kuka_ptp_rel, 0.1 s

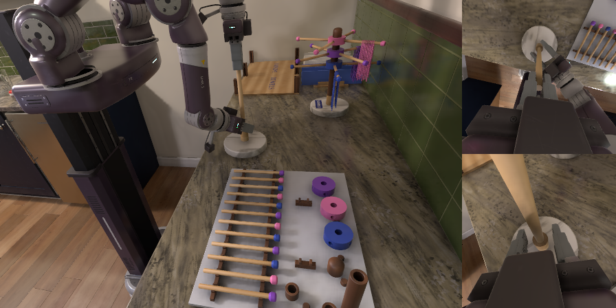R joints -12 49 56 80 -45 -58 -5, 425 27 78, 42 71 -57, 87 -50 1, 46. L joints -24 27 11 102 0 40 26, 426 27 288, 0 0 -100, 3 -100 0, 13. Torso joints 936. Base. Camera 537 -739 508, -18 80 -57, 98 14 -11

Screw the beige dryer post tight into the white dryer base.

R: PTP_REL {A1 0.52, A2 1.46, A3 -2.37, A4 -0.97, A5 -5.73, A6 3.08, A7 1.99}
L: PTP_REL {A1 -0.13, A2 -0.07, A3 0.17, A4 -0.11, A5 -0.32, A6 0.01, A7 -12.36}
L: GRIP(8.0)
